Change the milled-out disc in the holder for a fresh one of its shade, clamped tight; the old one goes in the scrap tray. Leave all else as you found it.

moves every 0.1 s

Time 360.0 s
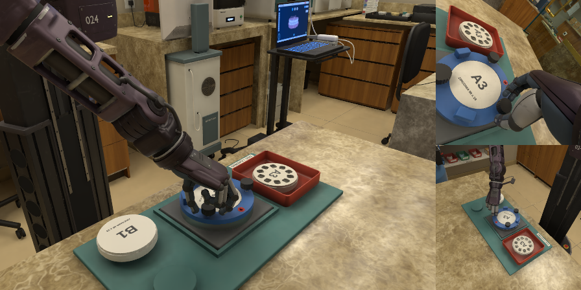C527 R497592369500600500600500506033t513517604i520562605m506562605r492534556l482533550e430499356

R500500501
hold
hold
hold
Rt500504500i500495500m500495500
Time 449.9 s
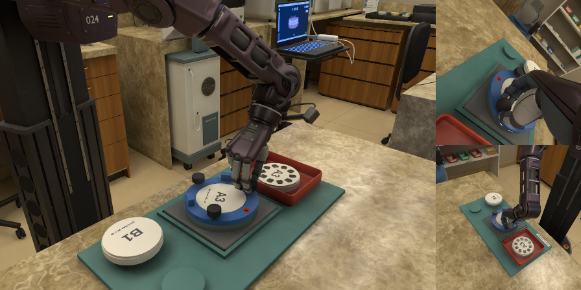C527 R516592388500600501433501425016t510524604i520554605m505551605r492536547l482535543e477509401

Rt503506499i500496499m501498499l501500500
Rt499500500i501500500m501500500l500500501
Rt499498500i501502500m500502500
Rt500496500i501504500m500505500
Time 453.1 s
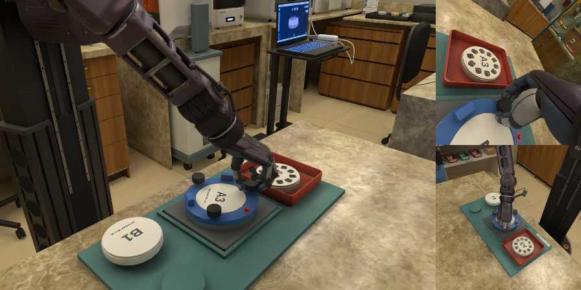C527 R517592387499600499599501512022t513521605i520556606m505557605r492534555l482533550e452499367

Rt500502500m500496500
Rt501516495i499492497m500494497r500500499
Rt504532485i497484493m499487493r500500497l500500498
Rt505540478i497480491m499483491
R500499502500508500500t504533484i497482493m499487494l501500498e493509494
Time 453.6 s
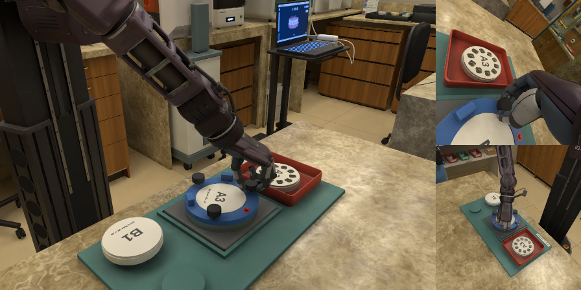C527 R516592387499600499599501512016t513525604i521554605m505553604r492534553l482533548e452499367

R501499502500529500500t505537480i496479491m499483492r500500498l501500498
R500499501500547500500i495480492r500500498e486537493
R500499500500555500500t507535482i497481493m500485493r500500498l500500498
R500499500500557500500t506530486i498484494m502488495r500500498l500500498e515523514
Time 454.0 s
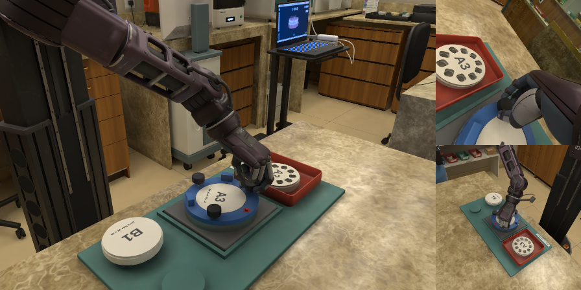C527 R516592388498600501590502457015t511525604i521554605m503551604r492534551l483533546e448511365

R501499501499556500500t505525490i497486495m502492497r500500498e527509522
R501500501499556500500t504519493i496489496m501495498r499500498l500500498e536498530
R501500501499556500500t503514496i498492498m500498499r499501498e541487537
R501500501499556500500t504511497i498494498m500499499l500501499e541484542
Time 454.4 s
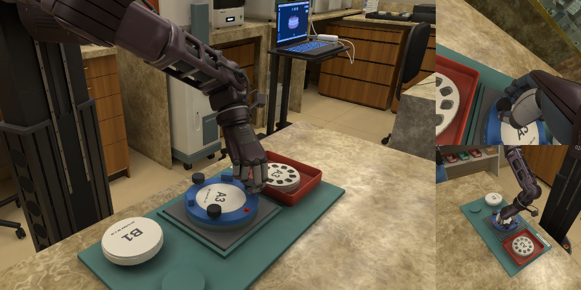C527 R516592387499600502531502405017t511524604i520554605m505552604r492534549l482533544e462511377

R500500501499556500500i499493498e535488543
R500500500499556500500t505515496i498491498m501496499r500501499e530494544
R500500500500555501500t506523492i498488496m500493498l500501500e526497546
R500499500500547500500t507532485i497483493m500489495r500501499e521502541
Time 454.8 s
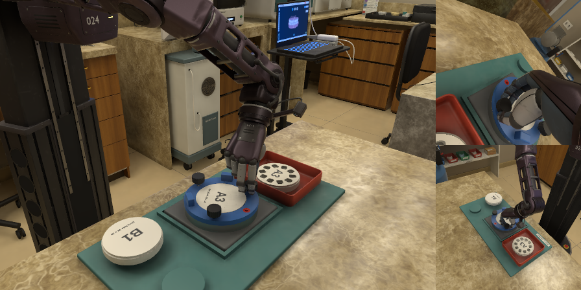C527 R516592388499600501453501412017t511523604i520553605m505552604r491535548l482534543e475508395

R502499500499528499500t507531486i497484494m500490496l500501499
Rt507530487
Rt508528489
Rt508526490i498485495m499490496
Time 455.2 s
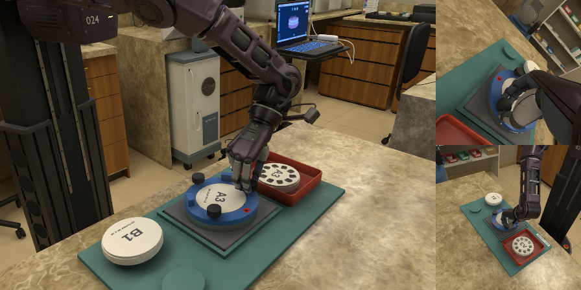C527 R516592388500600501433501426016t510524604i519554605m505552604r491536547l482535543e477509401

Rt507521493i499487496m499493498
Rt503510498i499494499m500497499
Rt499500500i499500500m501501500
Rt500498500i499503500m501503500
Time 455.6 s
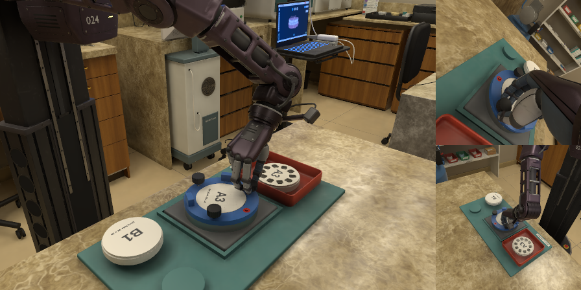C527 R516592388500600501433501426018t510523604i520554606m505553605r491536547l482535543e477509401

Rt500496500i500505500m501505500
Rt502493500i500508500m500508500r500499502l500499501
Rt503494499i500505499m500507500r500498505l500498504
Rt502497500m500504500r500500504l500499503
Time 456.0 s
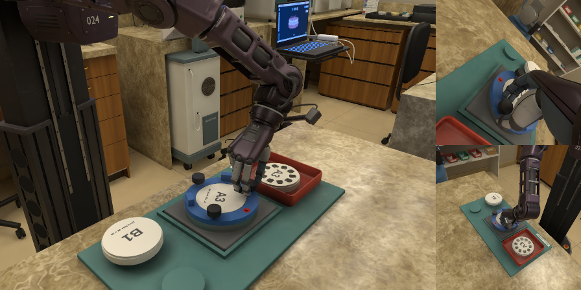C527 R517592387500600501433501426032t511517604i520561606m505561605r492535549l482534544e477509401

R499499502t501500500r500500502l501498503
R499499501500484500500r500500502l501500504
R499500501500462500500e492483479
R499499501500449500500e486484468
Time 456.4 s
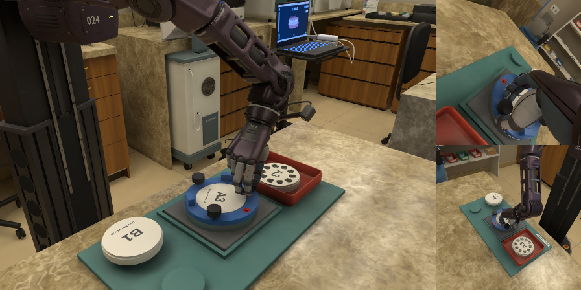C527 R516592387500600501454500411033t512517604i519562605m505562605r492534553l482533549e476505398

R500499501501445500500r500500502e482489465
R500499501501444500500l500500501
R500499502500444500500r500500502
R499500503500444500500
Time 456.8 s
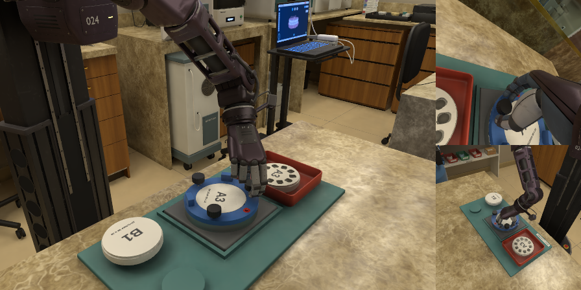C527 R517592387499600501532502405033t512517604i519562605m505562605r492534554l482533550e469499385

R500499502500445499500
R500499501500445499500
R499499500500445500500
R499499500500444500500e456521460
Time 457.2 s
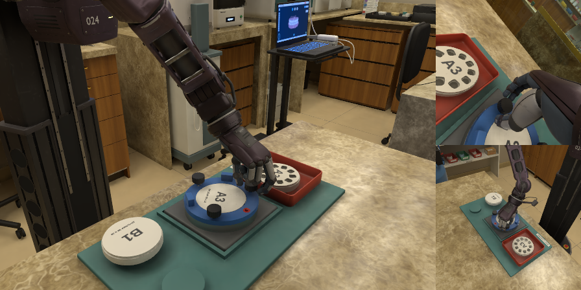C527 R516592388498600500591502458033t512517604i519562605m505562605r492534555l482533550e459496374

R499500500500445500500
R500499496500461498500
R502498500500482499500
hold
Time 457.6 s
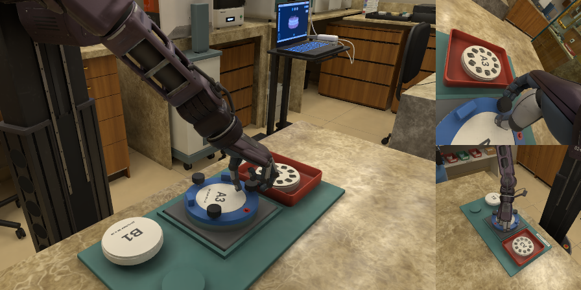C527 R516592387499600499599501513033t512517604i519562605m505562605r492534555l482533550e452499367

hold
hold
hold
hold
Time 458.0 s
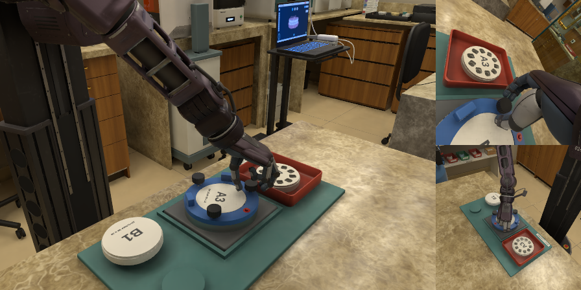C527 R516592387499600499599501512033t512517604i519562605m505562605r492534555l482533550e452499367

hold
hold
Rt501502500i500499500m500499500
Rt501505500i500491500m500491500
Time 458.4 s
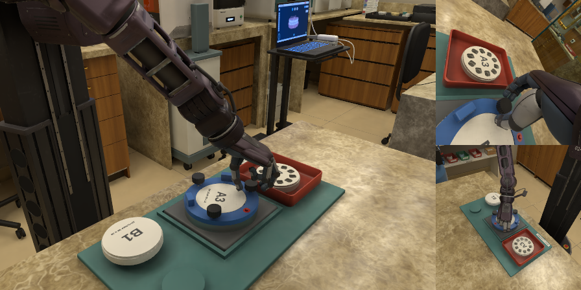C527 R517592387499600499599501512031t512517604i519561605m505561605r492534555l482533550e452499367

hold
Rt500504500i500496500m500496500
Rt500504500i500501500m500497500
Rt500502500i500499500m500499500
Rt502521493i499488497m499489496r500500499l500500499
Rt505537481i498479492m499482490r500500498l500500498
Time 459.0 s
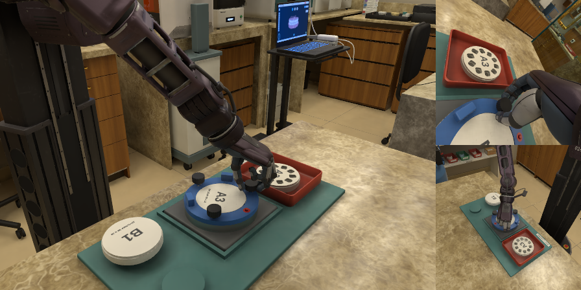C527 R517592387499600499599501512019t513523604i520555605m505554605r492534555l482533550e452499367

R500499501500501500500t506542475i497477490m499479488l501500498
R500499502500516500500t504534482i496482492m499484491r500500498l501500498
R500499502500537500500t503529486i497485494m498486493r500500498l501500498
R500499501500552500500m499487494r500500498e488540494
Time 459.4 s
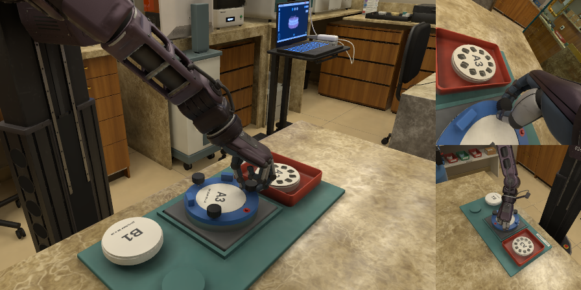C527 R517592387498600500599502488017t513524604i519553605m507552604r492534552l483533547e450503366

R500499501500556500500r500500498l500500498
R500499500500556500500t505529488i497487495r500500498l500500498e518521516
R500499501499556500500t505525490i497489496m500489495r500500498e530508525
R500499501499556500500t505523491i497490496m500490495r500500498l500500498e535498531
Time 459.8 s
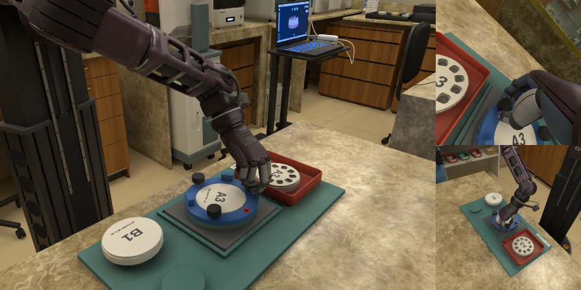C527 R516592388499600501560502420016t511524604i520553605m505552604r492534550l482533545e455513371

R499499501500556500500t505522492i498490497m500491496r500501498e539488537
R500499501499556500500l500501498e537484541
R500499500499557500500i498489496m500490496e535490544
R499499500499556500500t503523491i498488496r500501499
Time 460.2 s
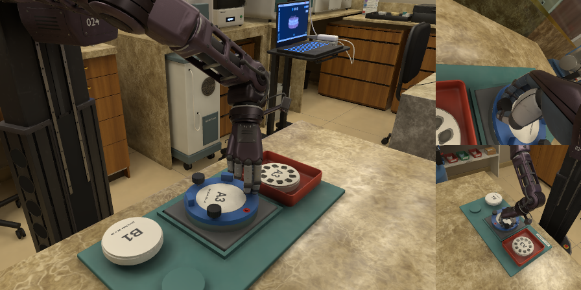C527 R516592388500600502483502401017t513523604i520554605m505552604r492535548l482534543e470509387

R499499500499555501500t504525490m500489495l500501500
R500499500500540500500t504527489i499487495e519500538
R501498501500519499500r499501499l500501500
Ri498487495
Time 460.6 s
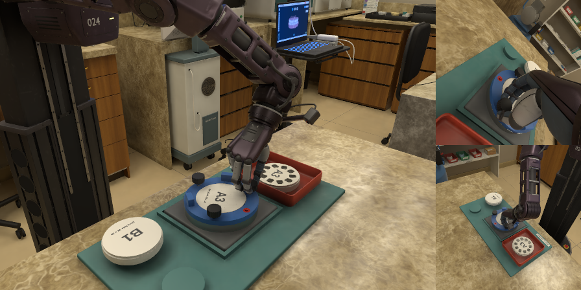C527 R516592388500600501433501426017t512524604i521553605m505552604r492536547l482535543e477508401

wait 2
Rt503519494i498491497m500492497
Rt501506499i500497499m500498499
Rt500499500i501501500m500501500
Rt500497500i501503500m500503500
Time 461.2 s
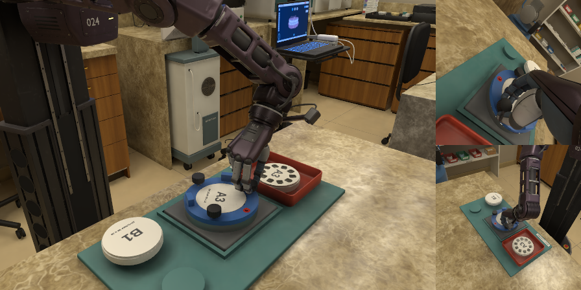C527 R516592388500600501433501426019t512522604i520554605m505553605r491536547l482535543e478509401

Rt500495500i500505500m500506500r500500501
Rt501494500i499507500m500508500l500500502
Rt501496500i499505500r500498505l501498504
Rt501499500m500503500r500499503l501498505
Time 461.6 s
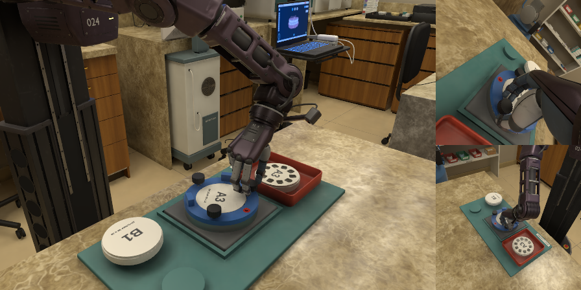C527 R517592387500600501433501426032t512517604i520561605m505561605r491536549l482535545e478509401

R499500501500495500500r500498505l500499503
R499500500500476500500r500499504l500500502e496488488
R499499500499456500500r500499504e490483476
R499499501500446500500r500500502l500500501e482487464
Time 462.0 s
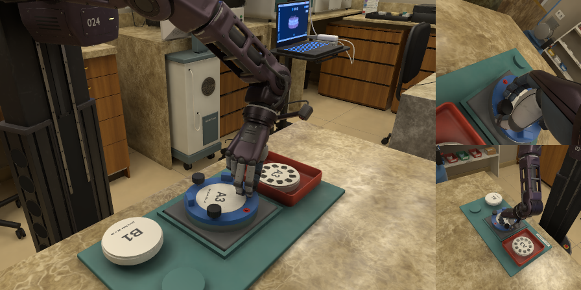C527 R516592387499600501460501408032t513517604i520561605m505562605r491534554l482534548e476504396

R500499502500444500500l500500501e479490464
R500500502500444500500
R501499502501444499500
R499500503501445500500
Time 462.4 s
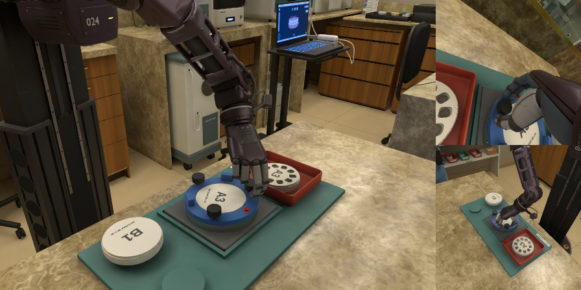C527 R517592387499600501540502408032t513517604i520561605m505562605r491534555l482534549e468500383

R499499502500445500500
R500499500500444499500
R500500500500445499500
R499500500500445500500e460520465
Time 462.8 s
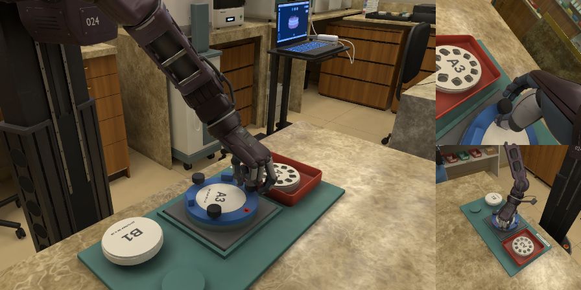C527 R516592388498600500594502465032t513517604i520561605m505562605r491534555l482534549e458497372

R499500500500449500500
R500498497500468498500
hold
R501499502500499500500
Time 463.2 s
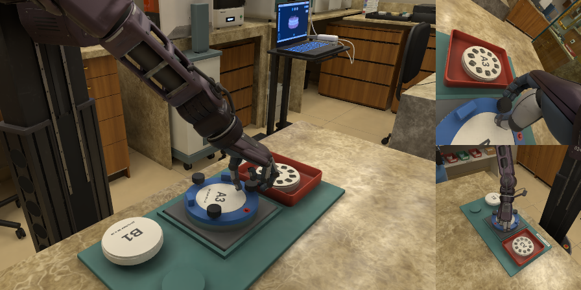C527 R516592387499600499599501513032t513517604i520561605m505562605r491534555l482534549e451500366

hold
R500500500
hold
hold
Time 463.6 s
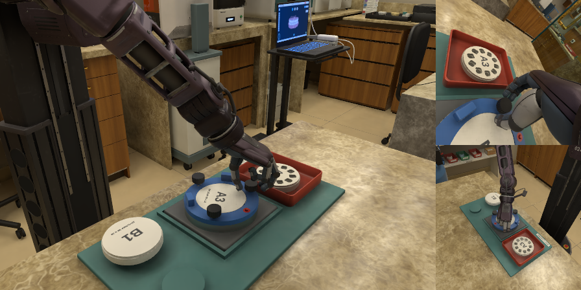C527 R517592387499600500599501512032t513517604i520561605m505562605r491534555l482534549e451500367

hold
hold
Rt500506500i500494500m500494500l501499501
Rt500511500i500489500m500489500
Rt500511500i500489500m500489500
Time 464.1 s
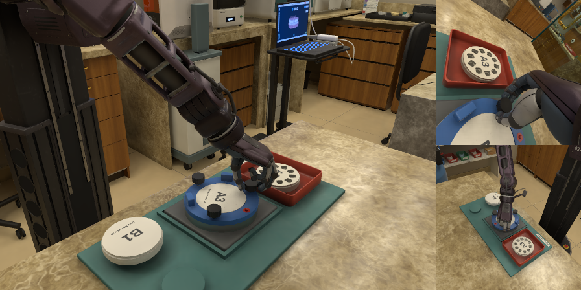C527 R517592387499600500599501512020t513522604i520555605m505555605r491534555l482533550e451500367

Rt500506499i500499500m500499499
Rt503526489i498490496m499492495r500500498l500500498
Rt506542474i497480490m499483489
R500499502500505500500t508546468i497475488m499479488r500500497l501500498e495507496
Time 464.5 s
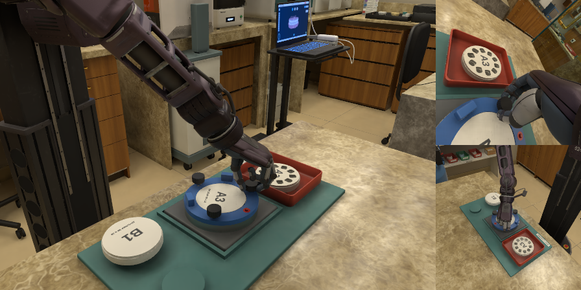C527 R516592387499600500599501511016t512526604i521555605m505553603r491534554l482533548e451500367

R502499503500524500500t508545468i496473487m499477488l501501498
R502499502500544500500t509545467i495472486r500500498e485537492
R501498501500554500500r500500498l500500498
R501498501500556500500t510546466r500500498l500500498
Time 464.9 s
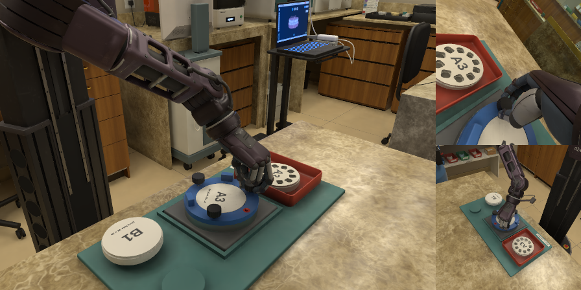C527 R516592387498600501588502452015t511526604i521554605m505553604r492534551l482533546e448511365

R501499501499557499500t510545467i496473487r500500498e526512521
R501499501499557500500t511544469i496475488m499479488r500500498l500500498e536498529
R501499501500557500500t511542472i496476489m499480489r500501498e541487536
R501499500499557500500t511541474i497477490m499481490l500501498e541483541
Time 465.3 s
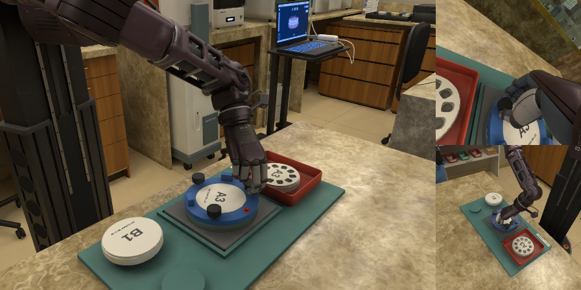C527 R516592388499600502526502404015t510526604i520554605m504553604r492534549l482533544e461512376

R500499500499557500500r500501499e537486543
R500499499499557500500t510540475i497477490m499482491r500501499e532491544
R500499499499555500500e527495545
R501499500499551500500t509540476i497479491r500501499l500501500
